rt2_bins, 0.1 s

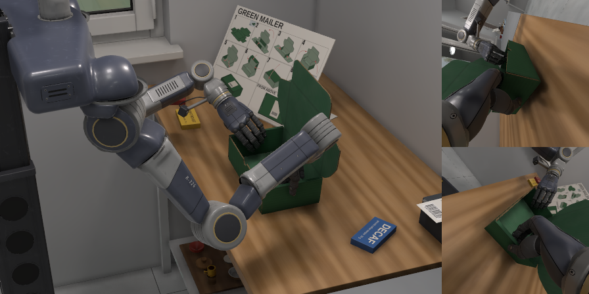R 517 -126 863, 14 2 -99, -14 99 0, 3, tips 17 35 125, 22 55 125, 4 52 123, -12 48 120, -28 53 110. L 528 109 856, 51 -24 -82, 16 97 -19, 8, tips 16 -36 123, 21 -59 124, 4 -60 124, -13 -62 121, -28 -65 110. Base. Camera -191 -1319 1769, 35 79 -50, 91 -41 0

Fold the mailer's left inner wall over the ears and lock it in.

0 128 128 128 128 128 128 255 128 128 128 128 128 128 128 128 128 128 128 128 128 128 128 129 128 130 124 119 126 225 128 130 129 128 127 129 128 128 128 128 127 129 128 128 128 128 128 128
